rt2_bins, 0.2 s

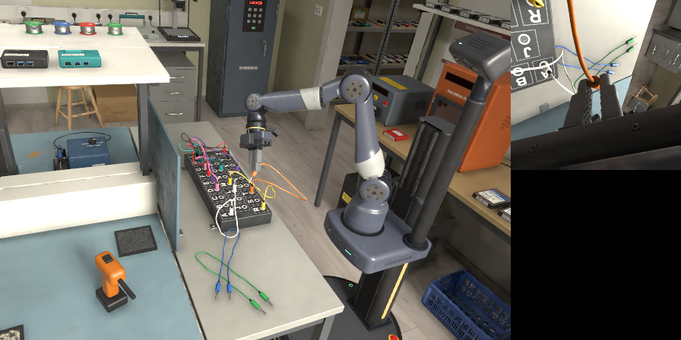R 456 -160 233, 20 60 -77, -37 78 51, 12. Base. Camera 997 852 924, -40 -75 -52, -91 41 12

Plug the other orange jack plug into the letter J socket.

0 130 125 126 112 153 126 255 128 128 128
